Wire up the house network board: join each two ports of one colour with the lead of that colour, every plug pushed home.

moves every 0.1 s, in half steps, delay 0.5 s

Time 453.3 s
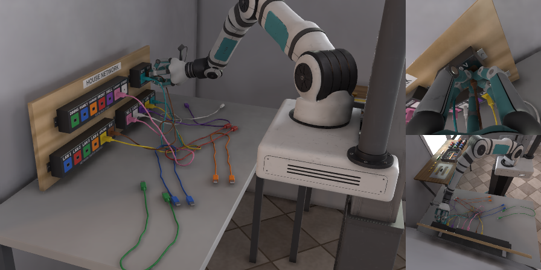C526 R451637668408524532523597492006t500489642i510497641m506509642r493509642l489497642e537553579

R476498506
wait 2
R483498503
R489498501
R495498498
R498498497
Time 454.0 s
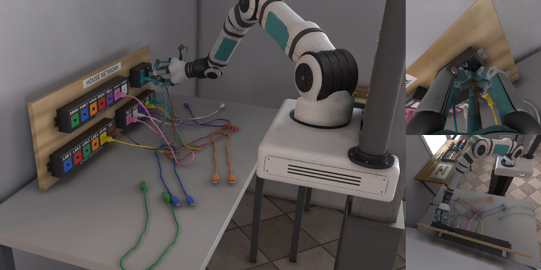C526 R451637668408524532523597492006t500489642i510498641m506509642r493509642l489497642e537553579

R500498496
R502496495
hold
hold
hold
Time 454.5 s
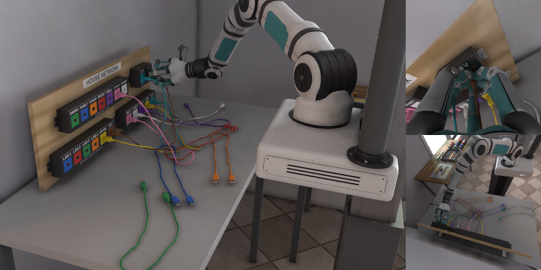C526 R452637668408524532522597492006t500489642i510497641m507509642r493509642l489497642e537552579

Rt500524481i467510469m479472469r521472469l534511467
R503498496t500511493i482505487m488484487r512485487l519506486
Rt500495501i503498501m502502501r499503501l498499500
Rt500489504i512496505m507510505r494510505l489496504
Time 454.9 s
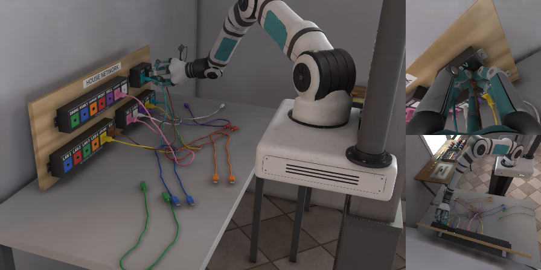C526 R452637668408524532522597492006t500489642i510497642m507509642r493509642l489497642e537552578

Rt500488504i513496505m508512505r493511505l488496504
Ri512496504m507511504r493511504l488497504
Rt500497501i505498501m503504501r497504501l495499501
Rt500497501i501500500m500501500r500501500l499500500
R499496498i498501500m499499500r501499500
Rm499499500
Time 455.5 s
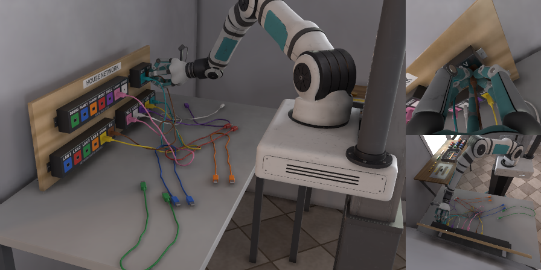C526 R452637668408524532522597492023t500480646i518494645m511515646r489515645l482494645e537552578

R503496498i499500500l501500500
R510494494t500497502
R518494492t500497502
R525494488t500501500
R531484485496500489500
R534466483490500469500
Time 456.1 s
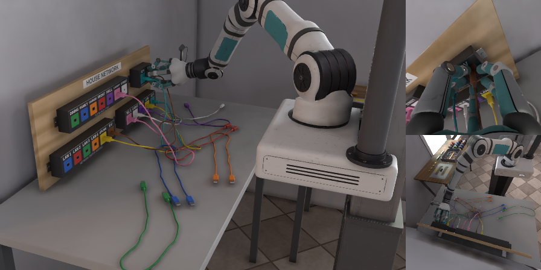C526 R452637668408524532522597492030t500478646i522493647m514519647r486519647l477493647e538552578

R539454483486500458500
R547454481484500454500
R553458480485500456500
R558466481488500466500
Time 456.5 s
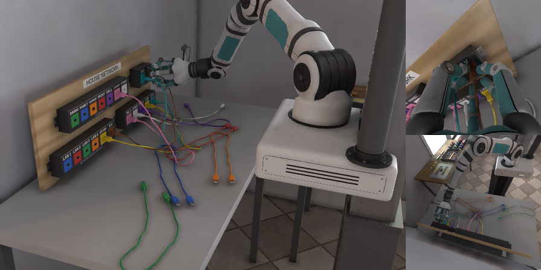C526 R456636666409525532524597491032t500476647i522493647m514519647r486519647l478493647e540547577

R564482478
R551494481499500494500
R525498488
hold
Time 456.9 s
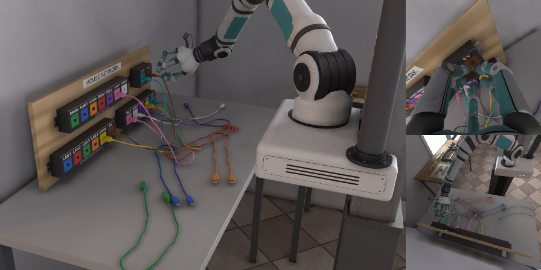C526 R465628663421554528551584482031t500477647i522493647m514519647r486519647l478493647e544530568

hold
hold
R501498497
hold
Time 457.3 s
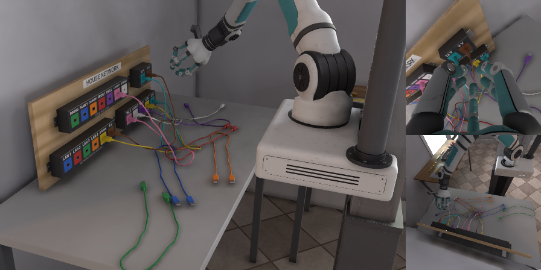C526 R477625659428564526560577479031t500477647i522493647m514519647r486519647l478493647e548524565

B498506500
B494517500
B489529500
B485539500
B483546500
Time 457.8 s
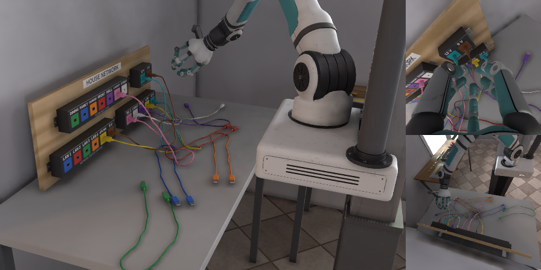C526 R477626659428564526561577479031t500477647i522493647m514519647r486519647l478493647e548525565

B481551499
B480553499
B480552500
B482549500
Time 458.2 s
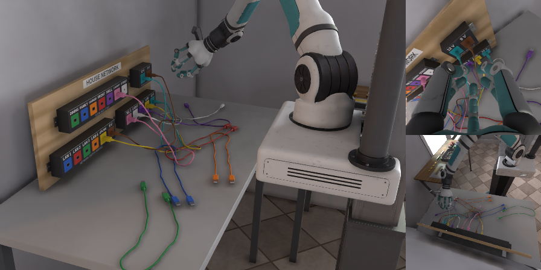C526 R477626650428564526561577479031t500477647i522493647m514519647r486519647l478493647e548524552

B484543500
B487535500
B491525500
B495513500
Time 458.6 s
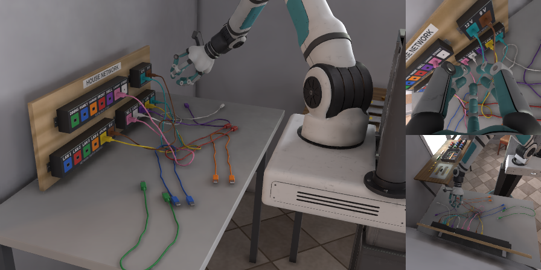C526 R478626626428564526561577479031t500477647i522493647m514519647r486519647l478493647e548524529

hold
hold
hold
hold
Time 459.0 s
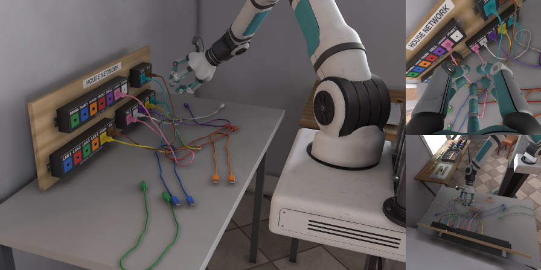C526 R478625607428564526561577479031t500477647i522493647m514519647r486519647l478493647e549525512

hold
R517496477499480494500
R537498459497456486500
R550500447497442479500
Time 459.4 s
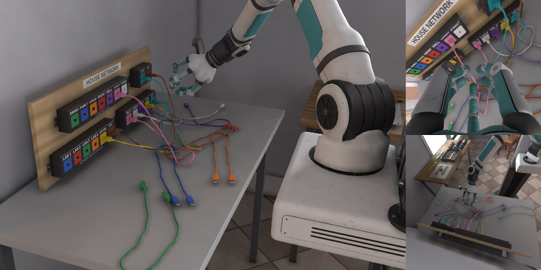C526 R478626606428564526561577478031t500477647i522493647m514519647r486519647l478493647e549525511

R556502437498434476500
R558500431500428475500
R558500431504428475500
R557500429507428476500
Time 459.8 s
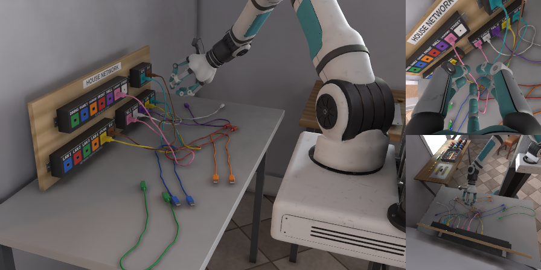C526 R480626602428567518565574485031t500477647i522493647m514519647r486519647l478493647e550525511

R556500428510428476500
R556500428513428479500
R556500428516428480500
R556500428518426483500
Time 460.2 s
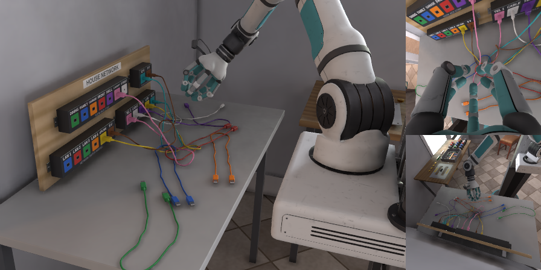C526 R492627588440579485576562521031t500477647i522493647m514519647r486519647l478493647e552525512

R555502426520426487500
R555510426521428488500
R554524429522432490500
R544560443518446495500
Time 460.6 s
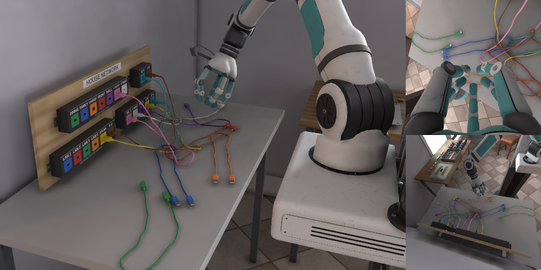C526 R505628573467589469563546563031t500477647i522493647m514519647r486519647l478493647e551520507

R529596461512464498500
R515618482506482499500
R506620494502494499500
R502600499
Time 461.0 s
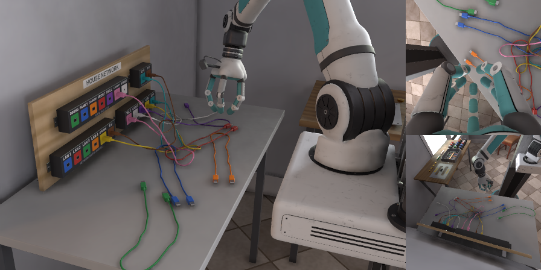C526 R517630558492596472523529593031t500477647i522493647m514519647r486519647l478493647e551511495

R499574498
R501548497
R501528497
R502512499
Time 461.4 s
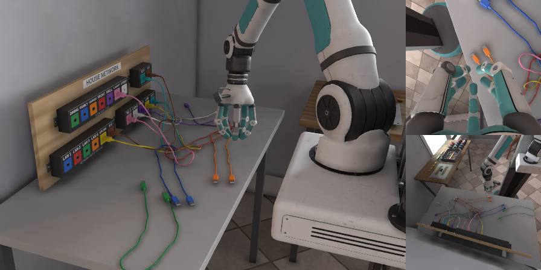C526 R523652551499598479501521598031t500477647i522493647m514519647r486519647l478493647e548517502

hold
hold
hold
hold
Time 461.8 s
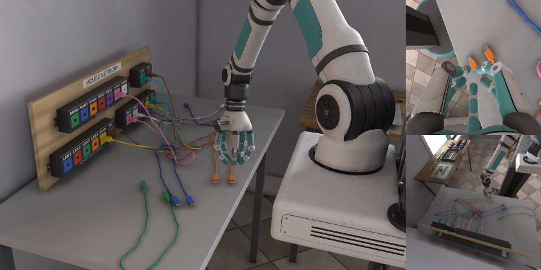C526 R523667552500598479501521598031t500477647i522493647m514519647r486519647l478493647e545524509

hold
hold
R502500499
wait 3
R498514492
R495530487
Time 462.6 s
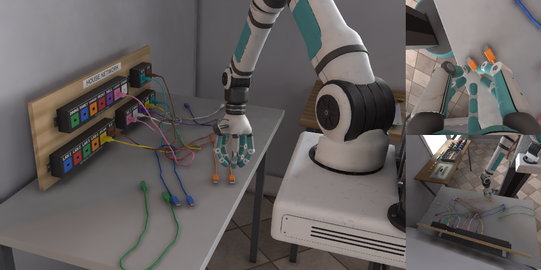C526 R523668552500598479501521598031t500477647i522493647m514519647r486519647l478493647e545524509

R496534484502500499500
R499530487504500500500
R502526487505500502500
R502518492505500502500
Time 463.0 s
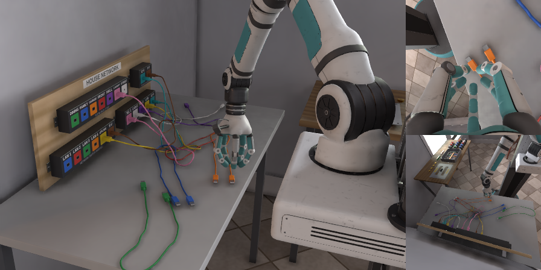C526 R523669551499598479501521598031t500477647i522493647m514519647r486519647l478493647e545525510

R501510497
R502504499502500499500
R502502499
hold
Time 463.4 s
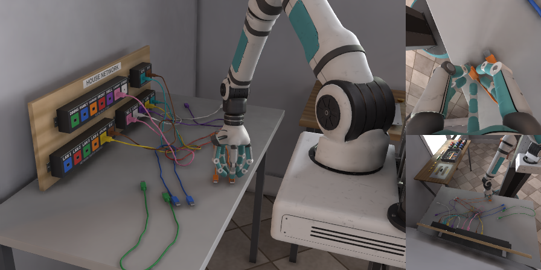C526 R522677549500598481501519598031t500477647i522493647m514519647r486519647l478493647e543528512

hold
R501502502i498501500m499498500r502498500l502501500
R501504506i495502500m497496500r503496500l505502500
Rm497496500r503496500
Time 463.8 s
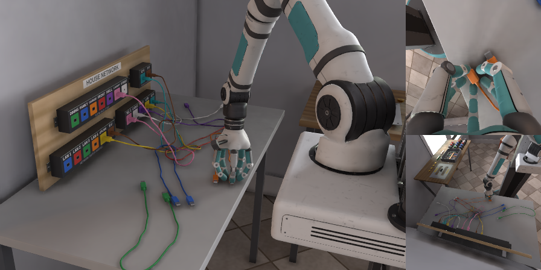C526 R522678548500598482501518598031t500477647i522493647m514519647r486519647l478493647e542528512

Ri495502500m497495500r503495500l505502500
Ri494502500m497495500r501499500l505502500
Ri494502500m499499499l505502500
Ri494502500l505502500
R502502499500500500500i498501499m498498499r502498499l502500499
R502496499496500500500t500512494i486504491m489486491r510487491l514504491
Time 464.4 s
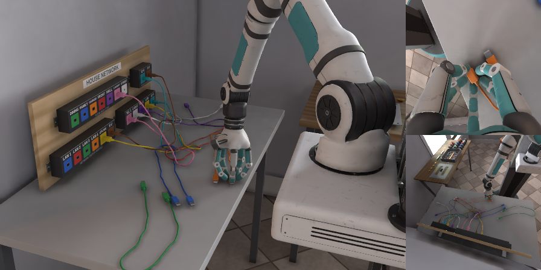C526 R522678549500598482501518598027t500475647i518494647m512516647r488516647l482494647e542529512

R501486502489500501500t500522488i473508480m482475481r518476481l526508480
R503474505484500500500t500528483i466510470m478469471r522470472l534511471
R502466508479500500500t500524485m480473474r520474475l533510472
R501470506482500501500i467509472l533509473
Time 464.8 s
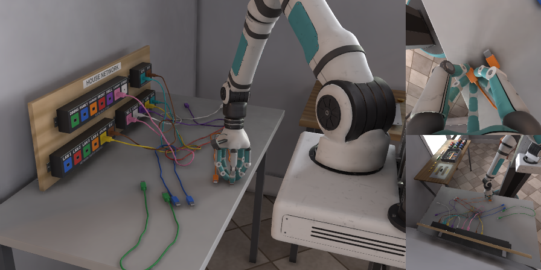C526 R522678549500598482501518598027t500474648i514496648m511515647r488516647l485496648e542529512

R500478504489500501500m482476477r519477477
R501488502496500500500
R502494499
hold
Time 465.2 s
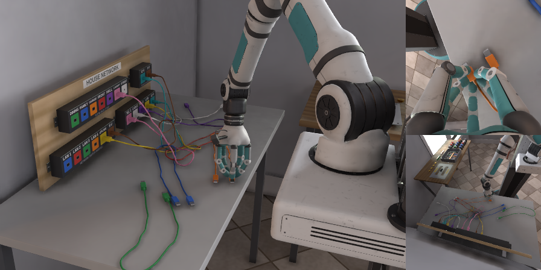C526 R522674550500596473501527596015t500478646i512497646m507509644r491509644l487497646e544530514

hold
hold
R496464500500504500500
R485434502498512501500t500531479i463511465m480473470r521474471l538510466
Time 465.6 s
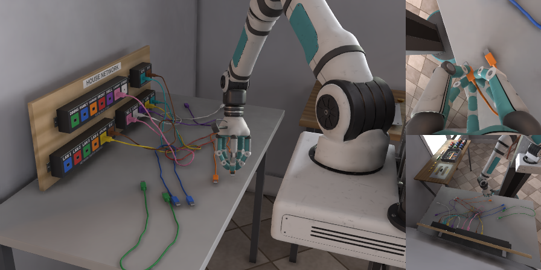C526 R522670551500594466501534594014t500477647i512497646m506508643r492508643l487497646e544530514

R451440507494536501500t500532477i462511463m479472468r522473469l539510463
R416466513492560502500
R398484518490570503500
R396494519490572506500t500533477
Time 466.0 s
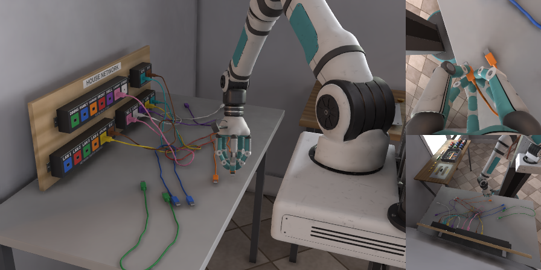C526 R522670551499594466501534594014t500476647i512497646m506508643r492508643l487497646e545529513

R398500518492572507500
R399502515493572508500
R399502515494574510500
R397506516494574510500
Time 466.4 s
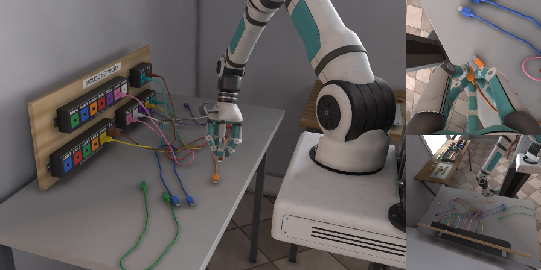C526 R508659553487592464531538587013t500476647i512497646m506507642r493507642l487499645e542528511

R397508516497574511500
R396510514500574512500
R395512513500574512500
R394512515501572511500
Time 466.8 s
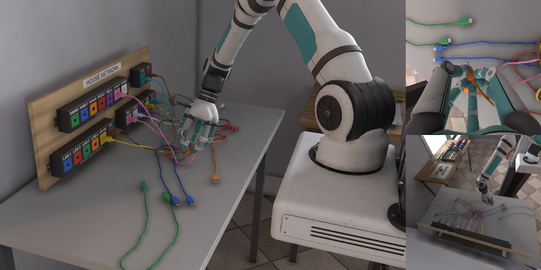C526 R485659558465589471569545557013t500476647i512497646m506507642r493507642l487499645e537530511

R390514520503562510500
R391516522504550507500
R407514522503530505500
R429510521502512503500
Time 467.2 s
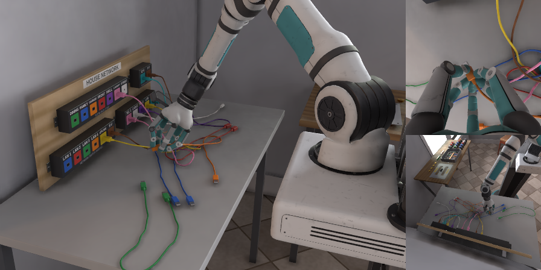C526 R461661562448585493584552512013t500476647i512497646m506507642r493507642l487499645e529532508

R455506518
R474504510
R489500504
R496498500
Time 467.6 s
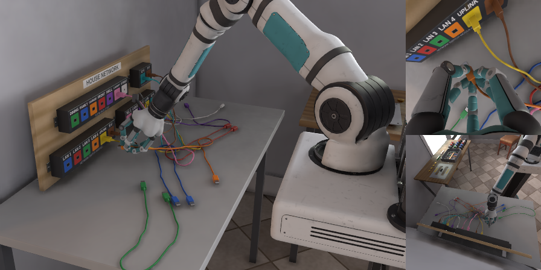C526 R438665567445582516579557478013t500476647i512497646m506507642r493507642l487499645e517540505

hold
hold
hold
R490500506497500499500
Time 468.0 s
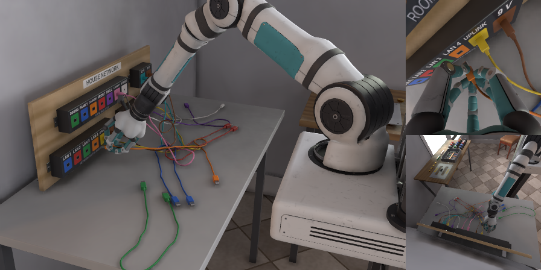C526 R429666570445582517578558476013t500476647i512497646m506507642r493507642l487499645e514545506

R476502511
R479502507497500499500
R488498502
R495496503
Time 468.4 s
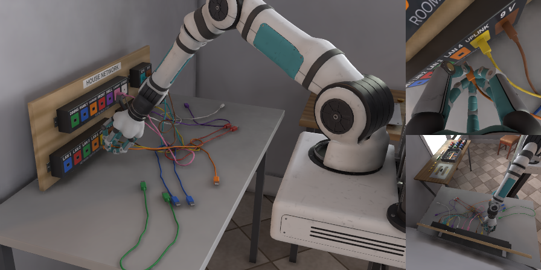C526 R428666570445582518578558476013t500476647i512497645m506507642r493507642l487499645e514545506

R495496503
R492496502499500498500
R488496502498500497500
R484496504500500496500
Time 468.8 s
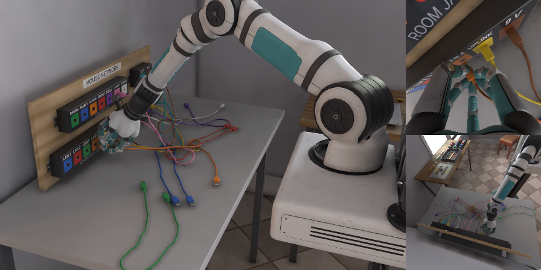C526 R424667572446582516579557475013t500476647i512498645m506507642r493507642l487500645e512549506

R482494505500500496500
R480498504l539506465
R481496506499500498500
R481496506
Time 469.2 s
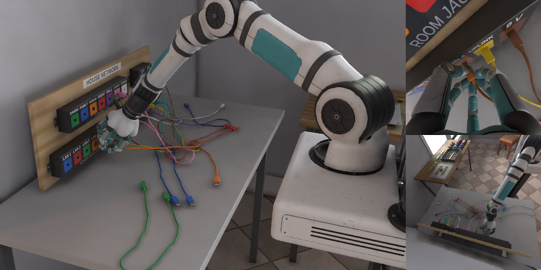C526 R424667572447583515579555474013t500476647i512498645m506507642r493508642l487500644e512550506

hold
R482496508504500503500
hold
hold
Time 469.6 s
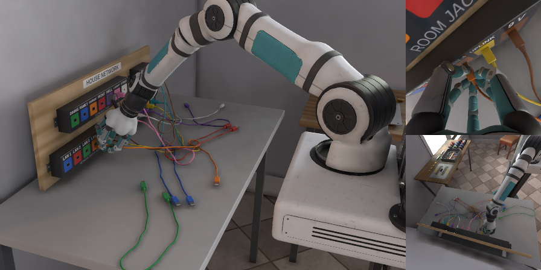C526 R423666573449585514581553473013t500477646i512499645m505508642r493509643l487501644e511551506

R482496505
R493502499502500508500
R507504496504500511500
R514504492
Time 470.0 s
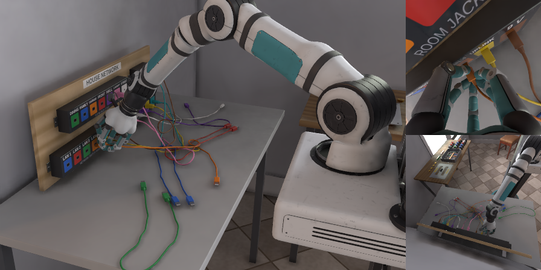C526 R423666573450586514581552473013t500477646i512500645m505509642r493509643l487502644e511551506

R520504491
R516496496501500502500
R510494497
R505498497
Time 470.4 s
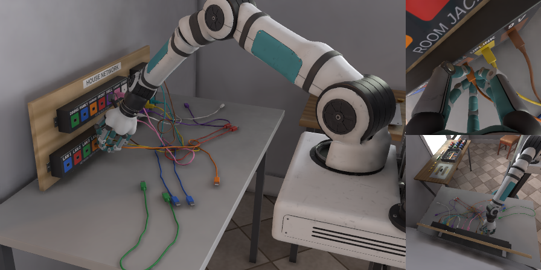C526 R423666573447584515579555474013t500477647i512499645m506508642r493508642l487501644e512549506

hold
hold
hold
hold
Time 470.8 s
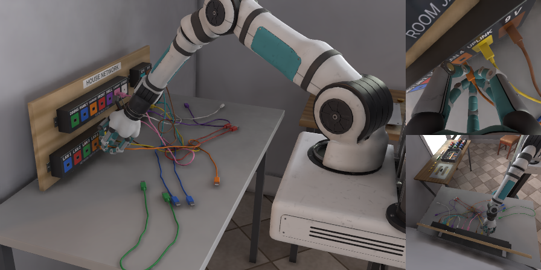C526 R426667572445582516578557474013t500476647i512498645m506507642r493507642l487501644e513547506

R498498501501498502500
R494498501504496503500
R492498502
R492496502
R494496501
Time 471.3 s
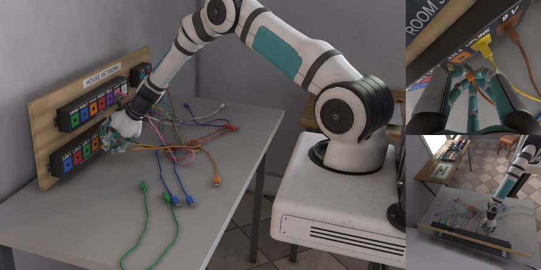C526 R426667571446582516578557474013t500476647i512498645m506507642r493507642l487501644e513547506

R496498500
R494496501
R492496502499500498500
R487494505497500495500
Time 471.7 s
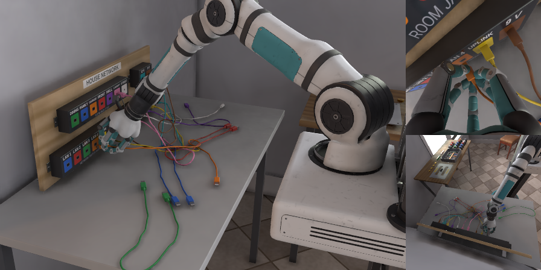C526 R424667572444582516578558477013t500476647i512498645m506507642r493507642l487501644e513549506

R484496504497500495500
R483494507500500496500
R482498505
hold
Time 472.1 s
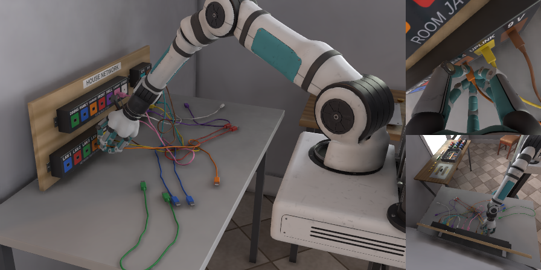C526 R424667573445582516579557476013t500476647i512499645m505507642r493508642l487501644e512549507

hold
hold
R499500498t500530480i465509469m481475474r519475474l536505470
R501498497t500520489i481504485m491488489r510487489l520502486
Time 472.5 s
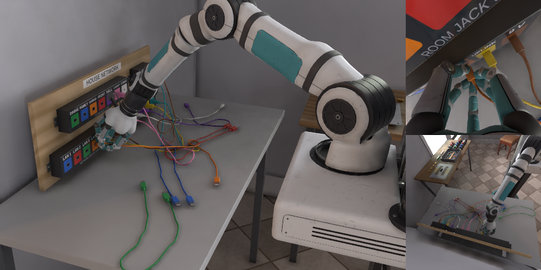C526 R422666573448584515580554476013t500476647i511499645m505507642r494508642l487502644e511551506

R502498495501500506500t500506498i502497499m503505502r498504501l499496499
R503500494503502514500t500501500i510494502m508511504r493510504l492491502
R506500494505502518500i511493502m508512505r492511504l491490503
R508502493507502517500i511493502m508511504r492510503l490492503
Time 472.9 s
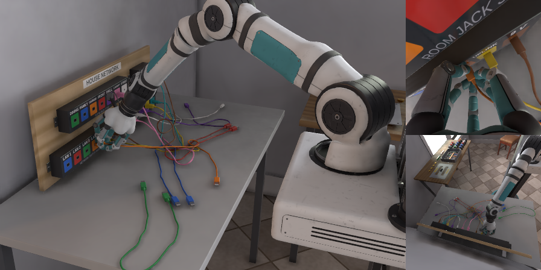C526 R422666573447584515580555476013t500476647i512499645m506507642r494508643l487502644e511551506

R507502496507502517500i504498501m503505502r497504501l496497501
R507502496506502519500m500501500
R507502496506502519500i498501500m499498500r501498500l501501500
R507502496507502521500l501501500
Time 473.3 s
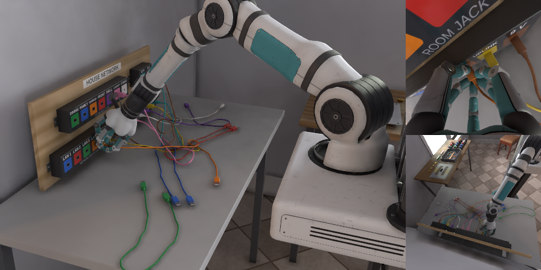C526 R422666573440578517575562477024t500478647i519494646m511515645r489515646l481495646e512549507

R507502496510502526500r501499500
R507502496512504530500
R507504496511504533500m500500499
R508504498511504528500
